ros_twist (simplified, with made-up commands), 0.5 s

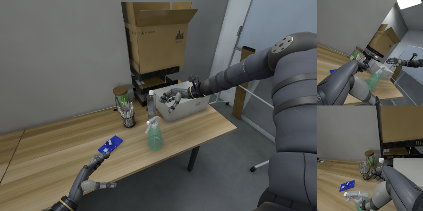R 613 -293 285, -2 74 -67, 100 4 1, 76, tips 15 1 124, 21 93 125, 4 93 125, -12 94 122, -28 93 108. L 424 32 218, 7 -98 -21, -98 -2 -22, 96, tips 15 12 123, 21 -106 124, 4 -106 125, -13 -107 122, -28 -104 102. Camera 129 -36 709, 72 -32 -62, -41 -91 0

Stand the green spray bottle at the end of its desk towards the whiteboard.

right_twist: {linear: {x: -0.005, y: 0.028, z: -0.029}, angular: {x: -0.05, y: 0.03, z: 0.24}}
right_gripper: {position: 0.077}
right_thumb: {thumb_x: 0.000, thumb_y: 0.000, thumb_z: 0.000}
right_index: {index_x: 0.000, index_y: 0.000, index_z: 0.000}
right_middle: {middle_x: 0.000, middle_y: 0.000, middle_z: 0.000}
right_ring: {ring_x: 0.000, ring_y: 0.000, ring_z: 0.000}
right_little: {little_x: 0.000, little_y: 0.004, little_z: -0.001}
left_twist: {linear: {x: 0.000, y: 0.000, z: 0.000}, angular: {x: 0.00, y: 0.00, z: 0.00}}
left_gripper: {position: 0.096}
left_thumb: {thumb_x: 0.000, thumb_y: 0.000, thumb_z: 0.000}
left_index: {index_x: 0.000, index_y: 0.000, index_z: 0.000}
left_middle: {middle_x: 0.000, middle_y: 0.000, middle_z: 0.000}
left_ring: {ring_x: 0.000, ring_y: 0.000, ring_z: 0.000}
left_little: {little_x: 0.000, little_y: 0.000, little_z: 0.000}
